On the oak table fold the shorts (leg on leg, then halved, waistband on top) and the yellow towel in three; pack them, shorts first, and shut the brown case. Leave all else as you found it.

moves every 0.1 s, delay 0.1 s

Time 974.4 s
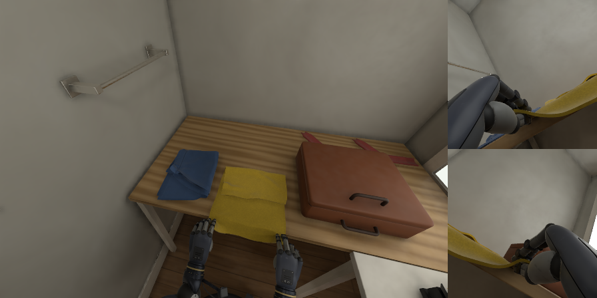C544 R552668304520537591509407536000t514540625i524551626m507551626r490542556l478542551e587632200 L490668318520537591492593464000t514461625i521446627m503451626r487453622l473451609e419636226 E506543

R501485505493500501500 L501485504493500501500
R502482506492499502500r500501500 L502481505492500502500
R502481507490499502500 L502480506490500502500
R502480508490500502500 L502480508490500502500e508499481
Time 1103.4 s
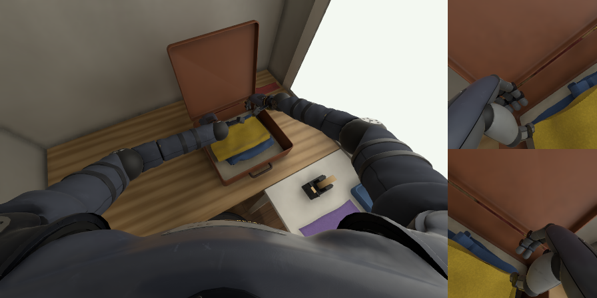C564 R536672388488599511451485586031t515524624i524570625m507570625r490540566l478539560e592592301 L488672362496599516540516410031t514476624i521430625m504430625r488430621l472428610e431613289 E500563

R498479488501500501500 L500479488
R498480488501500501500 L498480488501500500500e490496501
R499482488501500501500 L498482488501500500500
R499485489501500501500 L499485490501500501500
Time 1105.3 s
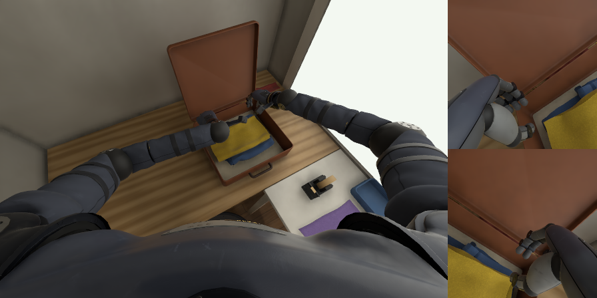C564 R535660380486598513451482585031t515524624i524570625m507570625r490540566l478539560e602590296 L488660354495598519540520410031t514476624i521430625m504430625r488430621l472428610e426613289 E500563

R503500499 L498500500 B500500504
R503500499500501500500 L496500499500499500500 B500500506
R504500499 L495500499 B500500508
R506500499500501500500 L495500499500499500500 B500500510
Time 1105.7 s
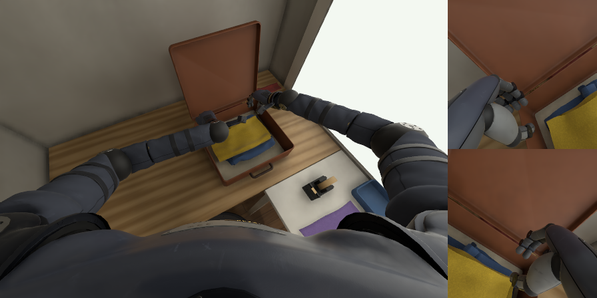C564 R537660380486598513452481586031t515524624i524570625m507570625r490540566l478539560e603590295 L486660354495598519541520411031t514476624i521430625m504430625r488430621l472428610e425613288 E500563

R508500498500501500500 L495500500 B500500512
R510500497500502500500 L496500499500499500500 B500500513
R512500497500502500500 L496500499 B500500515
R514500496500503500500 L497500499500499500500 B500500516
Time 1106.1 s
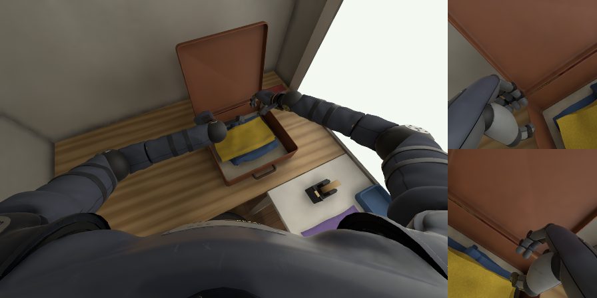C564 R541660379486598514454481587031t515524624i524570625m507570625r490540566l478539560e606590293 L485660354494598519542520411031t514476624i521430625m504430625r488430621l472428610e424613288 E500563

R516500496500503500500 L497500500 B500500518
R518500495500503500500 L497500499 B500500519
R519499494500503500500 L496500499500499500500 B500500520
R520500493500504500500 L497500499 B500500521
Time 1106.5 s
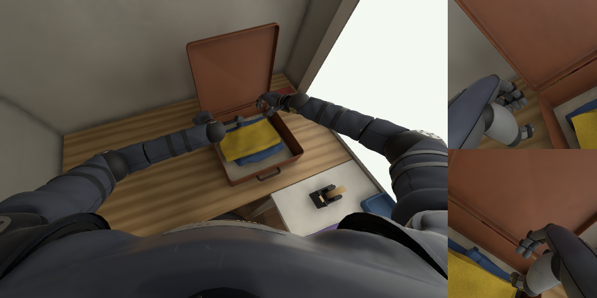C564 R548660377487598514458481589031t515524624i524570625m507570625r490540566l478539560e611590289 L483660354494598519543519412031t514476624i521430625m504430625r488430621l472428610e423613287 E500563

R522500493500504500500 L497500500 B500500522
R523500492500504500500 L497500500 B500500523
R523500491500504500500 B500500524
R524500491500505500500 L498500499500499500500 B500500525
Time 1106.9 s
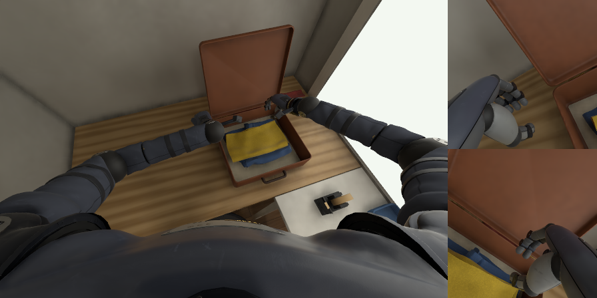C564 R558660374488598515464481591031t515524624i524570625m507570625r490540566l478539560e616589283 L482660354494598519543520412031t514476624i521430625m504430625r488430621l472428610e423613287 E500563

R525500490500505500500 B500500525
R526500489500505500500e514493486 B500500524
R526500488500505500500 B500500524
R526500488500505500500 B500500525
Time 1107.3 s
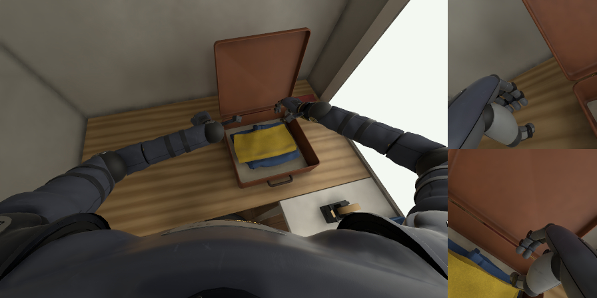C564 R569660370489598516471481594031t515524624i524570625m507570625r490540566l478539560e622587277 L482660353494598519544519412031t514476624i521430625m504430625r488430621l472428610e423613287 E500563

R525500488500505500500 B500500525
R525500488500505500500 B500500524
R524500487500505500500 B500500523
R524500486500505500500 L501499500 B500500522
